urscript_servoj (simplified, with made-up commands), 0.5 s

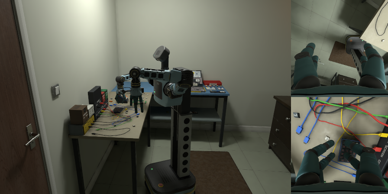R joints 80 94 -83 124 93 -80 47, 377 -364 920, 5 13 -99, 95 -30 1, 23, tips 19 -19 131, 19 19 131, -19 19 131, -19 -20 131. L joints -6 121 22 103 124 -95 112, 411 364 1133, 0 0 -100, -1 -100 0, 112, tips 19 66 131, 19 -66 131, -19 -66 131, -19 66 131. Torso joints 670. Base. Camera 720 1537 1600, -29 -91 -31, -95 31 -1
right: servoj([1.3911, 1.6440, -1.4477, 2.1712, 1.6219, -1.4025, 0.8261])
right: rq_move(203)
right: set_thumb([0.019, -0.019, 0.131])
right: set_index([0.019, 0.019, 0.131])
right: set_middle([-0.019, 0.019, 0.131])
right: set_ring([-0.019, -0.020, 0.131])
left: servoj([-0.0971, 2.1134, 0.3770, 1.7915, 2.1600, -1.6649, 1.9465])
left: rq_move(0)
left: set_thumb([0.019, 0.066, 0.131])
left: set_index([0.019, -0.066, 0.131])
left: set_middle([-0.019, -0.066, 0.131])
left: set_ring([-0.019, 0.066, 0.131])
set_torso([0.670])
set_base([0.000, 0.000, 0.0000])

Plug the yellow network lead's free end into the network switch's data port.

right: servoj([1.3631, 1.9174, -1.6834, 2.2296, 1.5368, -1.1282, 0.9329])
right: rq_move(202)
right: set_index([0.019, 0.020, 0.131])
right: set_middle([-0.019, 0.020, 0.131])
left: servoj([-0.1005, 2.1151, 0.3775, 1.7897, 2.1592, -1.6626, 1.9456])
set_base([0.000, 0.000, 0.0002])
